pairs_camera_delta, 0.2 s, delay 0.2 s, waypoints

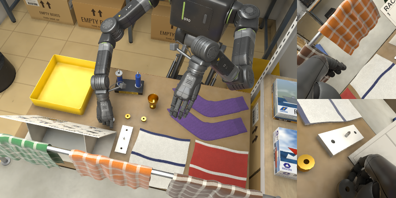R -190 112 1324, -1 54 84, 18 83 -53, 20, tips 17 22 106, 17 69 107, 6 43 72, -10 40 64, -21 39 58. L 118 10 982, -1 54 84, 50 -73 47, 96, tips 15 12 123, 21 -106 124, 4 -106 125, -13 -107 122, -28 -104 102. Base. Camera 1173, 1 -54 -84

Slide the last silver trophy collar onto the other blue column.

R: position x=+0 y=+0 z=+0 grip=-16 thumb thumb_x=+0 thumb_y=+3 thumb_z=-1 index index_x=+1 index_y=-4 index_z=+0 middle middle_x=+0 middle_y=+0 middle_z=-3 ring ring_x=+0 ring_y=+0 ring_z=-4 little little_x=+1 little_y=+1 little_z=-4 | L: position x=-1 y=+0 z=+0 rotation rx=+0.1 ry=-0.1 rz=+0.0 | base forward=+0 left=+0 turn_left=+0.0
